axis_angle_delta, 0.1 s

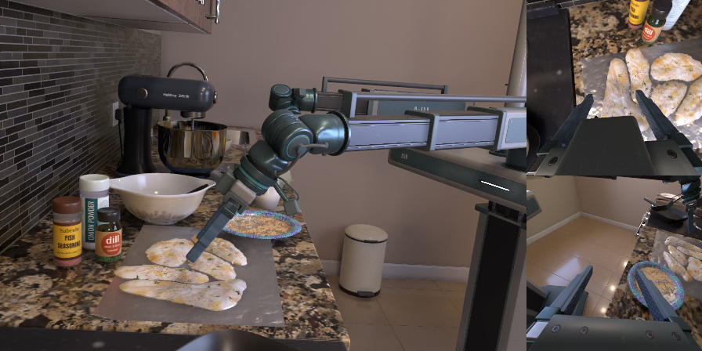R 545 -113 179, 0 87 -50, 100 0 0, 80. L 954 284 99, 50 -25 -83, -44 -90 0, 80. Camera 1193 1078 419, -39 -89 -23, -92 38 7

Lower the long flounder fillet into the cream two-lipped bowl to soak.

right position: -1.7 0.1 0.4; rotation: 0.23 -0.01 -0.97 5.4
left position: 0.0 0.0 0.0
